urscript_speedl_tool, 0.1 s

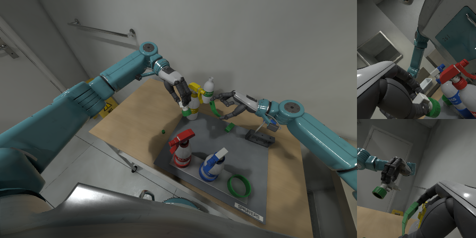R 163 357 338, -75 65 10, -47 -64 61, 47, tips 16 5 124, 15 90 125, 6 45 63. L 15 308 322, 39 83 -41, -58 56 59, 14, tips 15 -30 124, 21 -60 124, 4 -56 126. Base. Camera 1396, 0 78 62, 100 0 0

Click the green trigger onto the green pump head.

speedl(in_tool([-0.001, 0.093, 0.040, -0.07, 0.17, -0.67]), a=5) # right
rq_move(172) # right
set_thumb([0.000, 0.000, 0.000]) # right
set_index([0.000, 0.000, 0.000]) # right
set_middle([0.000, 0.000, 0.000]) # right
speedl(in_tool([0.000, 0.000, 0.000, 0.00, 0.00, 0.00]), a=5) # left
rq_move(255) # left
set_thumb([0.000, 0.000, 0.000]) # left
set_index([0.000, 0.000, 0.000]) # left
set_middle([0.000, 0.000, 0.000]) # left
set_base([0.000, 0.000, 0.00])
